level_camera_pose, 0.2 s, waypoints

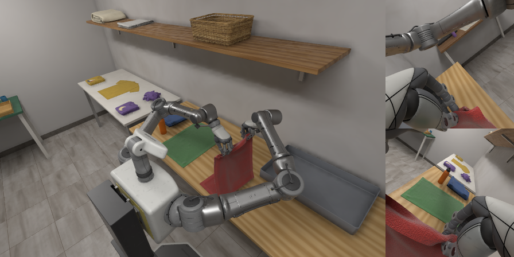R 242 789 963, -6 100 7, -61 -9 79, 1, tips 18 47 131, 26 64 135, 6 65 135, -12 59 131. L 92 783 848, 7 99 -8, -61 11 79, 0, tips 18 -47 132, 25 -63 135, 6 -62 135, -11 -58 132. Base. Camera 1131, -5 58 81, 100 9 0
R561697491494600507439491579001t500500500i500500500m500500500r500500500 L523696462507599492439511579000t500500500i500500500m500500500r500500500 B500500500

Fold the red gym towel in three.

R555706497494600508439490579000t502521490i496483493m500490496r500501500 L517705468506599492439510579000t502477489i497519492m500508496r500501500 B500499500
